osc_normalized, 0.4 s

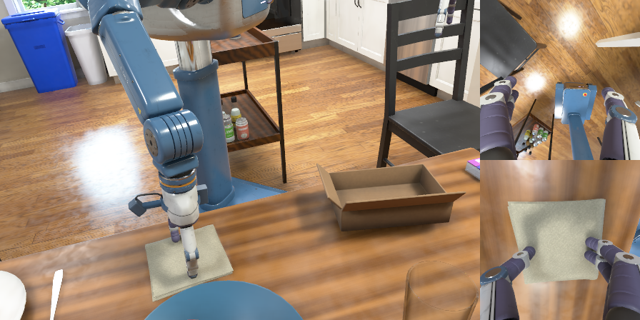R 376 -682 780, -9 -6 -99, -77 64 3, 77, tips 0 -48 146, 12 47 147, -12 47 147. L 659 225 975, 0 0 -100, 0 -100 0, 126, tips 0 75 145, 12 -74 147, -12 -74 147. Camera 767 -1028 1257, -50 70 -51, 85 52 -11

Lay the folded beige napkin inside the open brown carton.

[0.003, -0.004, -0.030, -0.001, -0.009, 0.000, -0.24, 0.000, 0.000, 0.000, 0.000, 0.000, 0.000, 0.000, 0.000, 0.000, 0.000, 0.000, 0.000, 0.000, 0.000, 0.000, -1.00, 0.000, 0.000, 0.000, 0.000, 0.000, 0.000, 0.000, 0.000, 0.000]
